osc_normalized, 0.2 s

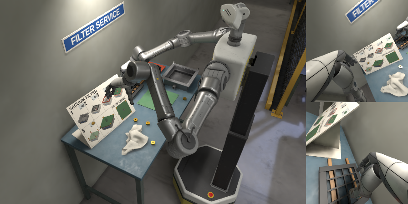R 758 -17 114, 0 0 -100, 71 71 0, 39, tips 12 11 134, 17 86 135, 7 47 80, -11 44 71. L 440 490 457, 0 0 -100, -100 0 0, 104, tips 9 10 133, 25 -112 135, 7 -113 135, -11 -113 131. Base. Camera -108 1209 1250, 34 -65 -68, -88 -47 0

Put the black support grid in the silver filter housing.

[-0.002, -0.002, -0.062, 0.000, 0.000, 0.000, 0.39, 0.001, 0.017, 0.000, 0.000, -0.010, 0.000, 0.000, 0.000, 0.000, 0.000, 0.000, 0.000, 0.000, 0.000, 0.000, 0.000, 0.000, 0.000, -1.00, 0.000, 0.000, 0.000, 0.000, 0.000, 0.000, 0.000, 0.000, 0.000, 0.000, 0.000, 0.000, 0.000, 0.000, 0.000]
